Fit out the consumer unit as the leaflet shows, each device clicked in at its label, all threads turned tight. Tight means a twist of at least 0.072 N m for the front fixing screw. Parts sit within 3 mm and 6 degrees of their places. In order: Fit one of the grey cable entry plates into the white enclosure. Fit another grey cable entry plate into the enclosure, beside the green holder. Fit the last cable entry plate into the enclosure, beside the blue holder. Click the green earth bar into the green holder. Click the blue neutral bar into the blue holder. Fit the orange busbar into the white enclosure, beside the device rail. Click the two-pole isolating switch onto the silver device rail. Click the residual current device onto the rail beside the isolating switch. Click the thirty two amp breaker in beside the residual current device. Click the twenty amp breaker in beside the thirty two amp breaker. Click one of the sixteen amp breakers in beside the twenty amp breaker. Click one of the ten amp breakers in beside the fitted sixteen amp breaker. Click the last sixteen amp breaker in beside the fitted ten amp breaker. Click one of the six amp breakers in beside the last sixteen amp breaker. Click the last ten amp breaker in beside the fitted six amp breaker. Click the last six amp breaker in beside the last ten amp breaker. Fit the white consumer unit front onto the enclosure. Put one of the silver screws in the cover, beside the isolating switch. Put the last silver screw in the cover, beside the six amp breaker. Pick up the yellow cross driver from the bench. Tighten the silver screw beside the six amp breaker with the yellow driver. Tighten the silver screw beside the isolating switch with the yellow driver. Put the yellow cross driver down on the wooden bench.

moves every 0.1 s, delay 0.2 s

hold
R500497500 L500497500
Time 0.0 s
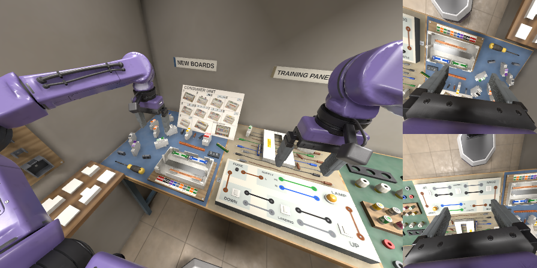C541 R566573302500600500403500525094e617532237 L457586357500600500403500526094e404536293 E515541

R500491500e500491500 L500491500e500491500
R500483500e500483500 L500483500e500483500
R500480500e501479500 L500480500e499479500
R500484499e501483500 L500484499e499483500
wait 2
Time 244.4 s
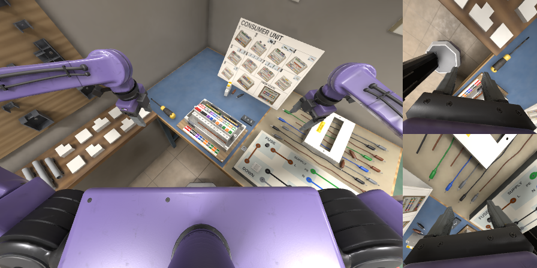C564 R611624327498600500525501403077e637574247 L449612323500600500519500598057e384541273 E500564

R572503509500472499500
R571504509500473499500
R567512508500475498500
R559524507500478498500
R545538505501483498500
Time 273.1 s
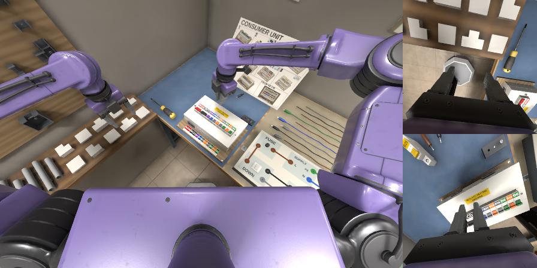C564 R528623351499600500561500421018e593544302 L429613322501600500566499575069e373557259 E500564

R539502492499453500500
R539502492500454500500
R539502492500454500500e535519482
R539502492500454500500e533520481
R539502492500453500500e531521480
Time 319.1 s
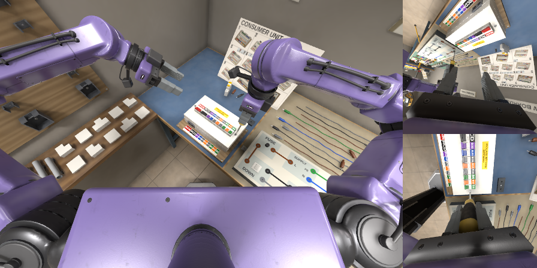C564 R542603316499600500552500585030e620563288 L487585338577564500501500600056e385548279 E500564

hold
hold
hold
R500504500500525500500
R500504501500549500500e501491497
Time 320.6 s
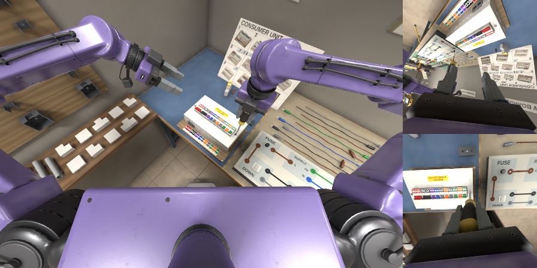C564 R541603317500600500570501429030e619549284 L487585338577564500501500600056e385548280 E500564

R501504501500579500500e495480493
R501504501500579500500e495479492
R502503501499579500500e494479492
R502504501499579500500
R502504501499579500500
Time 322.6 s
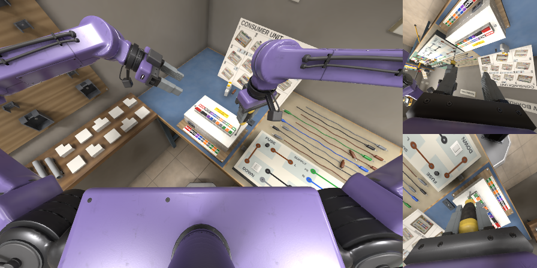C564 R542604317500600501407500464030e615533277 L487585338577564500501500600056e385548279 E500564

R500505500499517500500
hold
hold
hold
R501496500500500501500 L491505498500500504500
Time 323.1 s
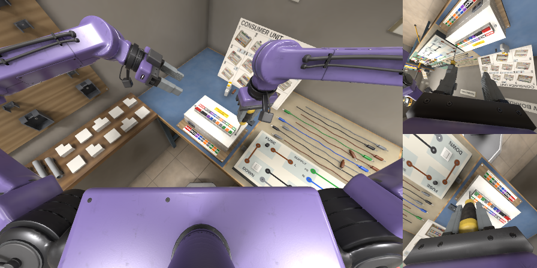C564 R542604317500600501401500487030e614531276 L487585338577564500501500600056e385548279 E500564

R501487500500496500500 L480511495500500509500
R500476501499486500500e503500497 L464518491500500516500
R498468501500474499500 L452523487500500521500
R493472507500459500500 L442527484500500525500
R488480515500448500500 L437531484500500527500
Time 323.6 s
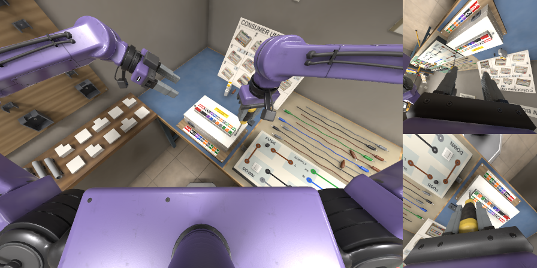C564 R542599316499600500402500479030e614531275 L479589336569572500501500600056e382547274 E500564

R482490524500440500500e486511529 L434532484500500529500
R478496530500437500500e483515534 L433532485500500529500
R476499532501435500500e481519536 L432531484500500530500
R476500532501434500500e479520535 L433530483500500529500
R476499531501434500500e478520533 L438527484500500527500
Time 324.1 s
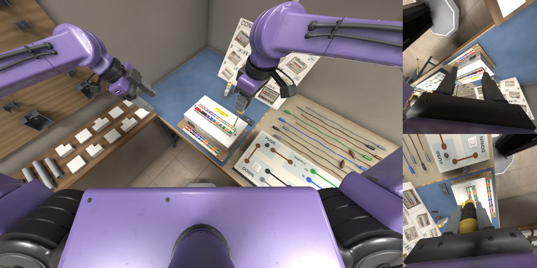C564 R536593324500600500444499417030e609535285 L454601330538592501501499600056e377549265 E500564

R476499531501434500500e476521532 L446523485499500524500
R476499531501434500500e475523530 L458518489499500519500
R476500532501434500500e473524529 L469513493499500514500
R476500532501434500500e472525527 L482508496500500509500
R476500532501434500500e470525525
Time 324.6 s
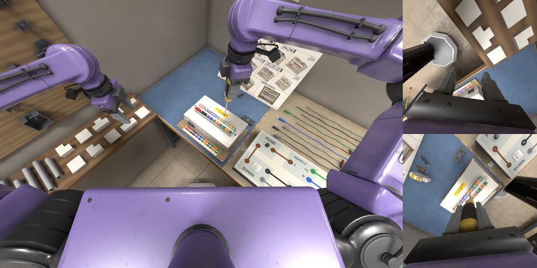C564 R526592337500600500534500406030e599544299 L431611324506600500501499600056e374553259 E500564

R476500531501434500500e469526523
R476499531501434500500e466525521
R476499531501434500500e464525519
R476499531501434500500e461525517
R476499531501435500500e460525514
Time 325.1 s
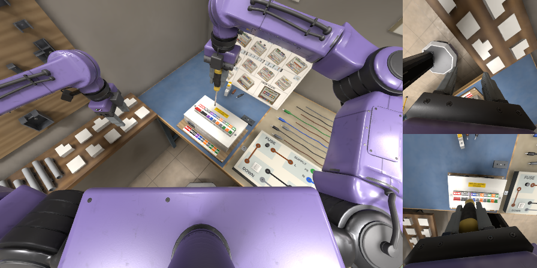C564 R516592350500600500596500472030e585554308 L428613323500600501501499600056e374553259 E500564

R478500529501439500500e460523511
R481502525501446500500e463520508
R484506521501456500500e470519504
R489512514501470500500
R494517508501484500500
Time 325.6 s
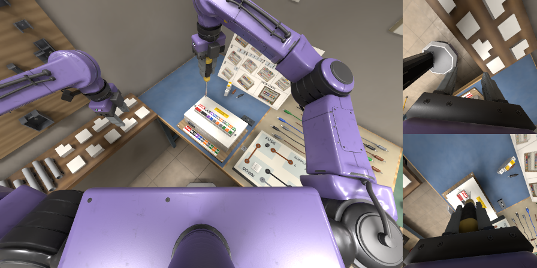C564 R508592362500600500583500556030e570563313 L428613323500600501501499600056e374553259 E500564

R498514503
R500508500500498500500
hold
hold
hold
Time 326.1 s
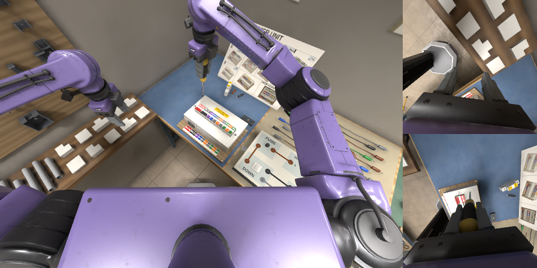C564 R505597365500600500570500571030e567567313 L428613323500600501501499600056e374553259 E500564

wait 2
R491500491
R482502482
R474504473
R473506473
R480510480e496506500
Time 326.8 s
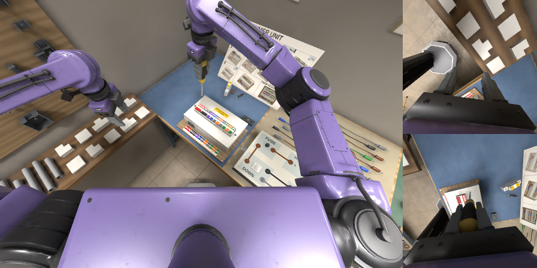C564 R502598362500600500570500571030e566567313 L428613323500600501501499600056e374553259 E500564

R490512489e497511501 Le499502500
R498513497
R500511499
R500507500
hold
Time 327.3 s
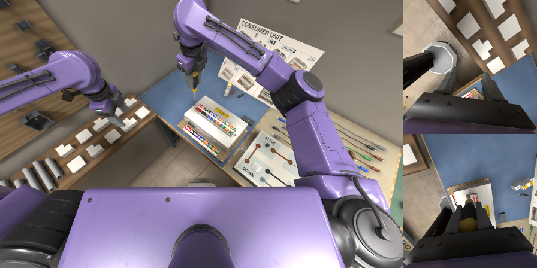C564 R496603356500600500570500571030e565570313 L428613323500600501501499600056e373554259 E500564

hold
hold
hold
R500503501499525501500
R500503501500549501500e504485500
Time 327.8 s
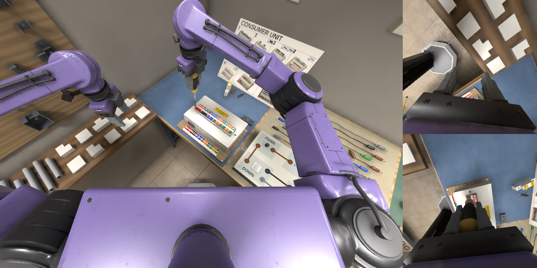C564 R496603356500600501570499571030e565570314 L428613323500600501501499600056e374554259 E500564

R500503502500570501500
R499503502499577500500e504478497
R499503502499579500500
R499503502499579500500e500479497
R500503501500579500500
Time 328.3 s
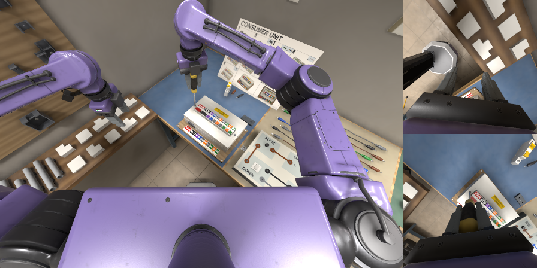C564 R496603356499600500600501505030e566562313 L428613323500600501501499600056e373554259 E500564

R500503501500579500500e500480496
R500503501500579500500
R500503502499579500500e497478494
R500503502499579500500
R501503501499579500500e496478493
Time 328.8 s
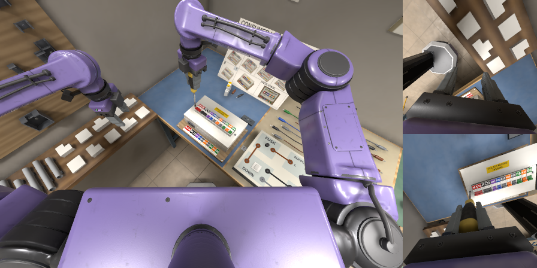C564 R496603356500600501549501413030e566552311 L428613323500600501501499600056e373554259 E500564

R501503501500579500500
R501503501500579501500e495479492
R501503501500579500500
R501503501499579500500e492479490
R500503500499579500500
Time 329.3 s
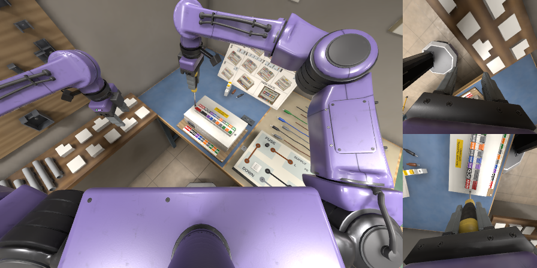C564 R496603357500600500443500418030e564543308 L428613323500600501501499600056e373554259 E500564

R500503500500579501500e490480490
R500503500500579500500
R500502500500575500500
R500500500500555501500
R500498501500527500500e497493495
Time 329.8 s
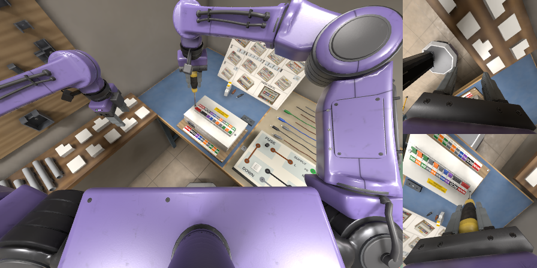C564 R496603356500600500401500514030e559534303 L428613323500600501501499600056e373554259 E500564

R500497501500487500500
R500497501500455500500
R500498501500433501500e514518512
R500499500501425501500
R500500500501424500500e514523513
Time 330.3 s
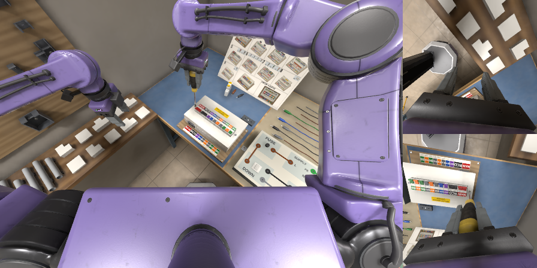C564 R496603356500600500402500521030e560535303 L428613323500600501501499600056e374554259 E500564

R500500500501424500500
R499500500500423499500e508524511
R499500500500423499500
R499500500500423499500e505525510
R500500500501423500500
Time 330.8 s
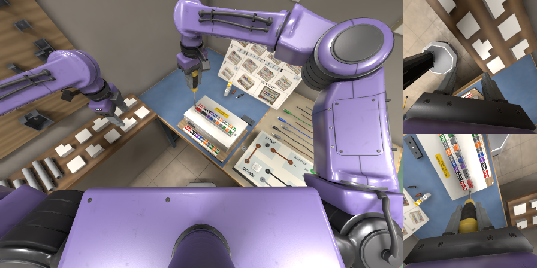C564 R496602356499600500436500423030e565544308 L428613323500600501501499600056e374554259 E500564

R500500500500423500500e505525508
R500500500500423500500
R499500499500423500500e501526507
R500500499501423500500
R500500499501423500500e502524505
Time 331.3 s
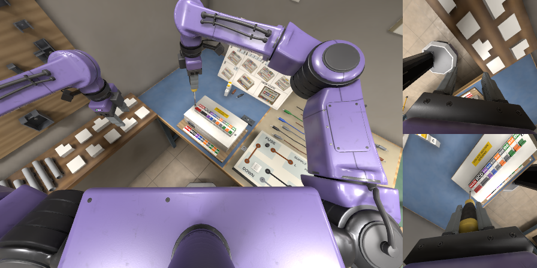C564 R496602356500600500540500408030e566553311 L428613323500600501501499600056e373554259 E500564

R501500499501423500500
R500499499500423500500e497525504
R500499499500423500500
R500500499500423500500e495527503
R501500499501423500500
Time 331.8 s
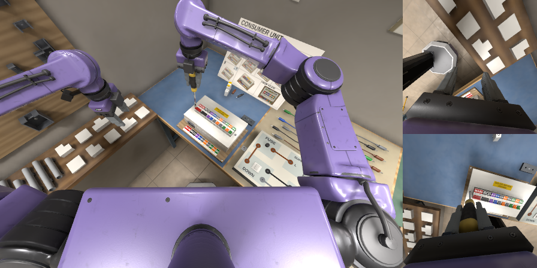C564 R496602356499600500600501494030e566563313 L428613323500600501501499600056e373554259 E500564

R501500499501423500500e495526502
R501500500501427500500
R501503500500448500500
R500505500500471500500
R500505500
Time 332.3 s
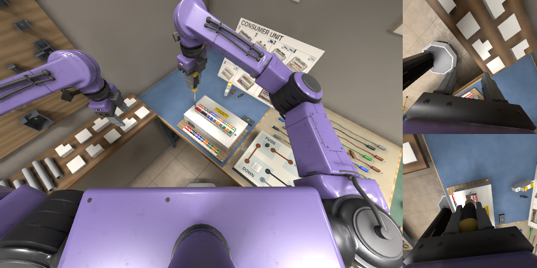C564 R496602356499600500553500585030e564573314 L428613323500600501501499600056e374554259 E500564

hold
hold
hold
R499503501500525500500e503495500
R499503501500550500500e504489500
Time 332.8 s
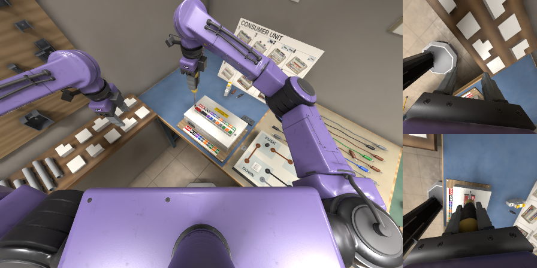C564 R496603356499600500538500592030e564574314 L428613323500600501501499600056e373554259 E500564

R499503501500570500500
R499503501500577500500e507479499
R499503501500578500500
R499503501500579500500e505478498
R499503502500579500500
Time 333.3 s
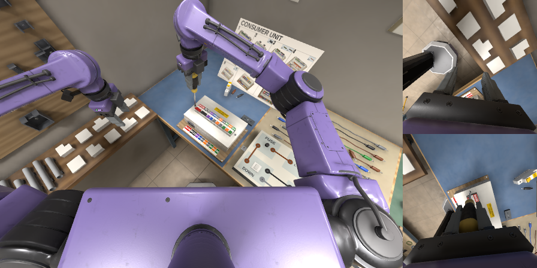C564 R496603356500600500594500533030e566567314 L428613323500600501501499600056e373554259 E500564

R500503502500579500500e502479497
R500503502500579501500
R500503502500578501500e501478496
R500503502500578500500
R500503502500579500500e497478495
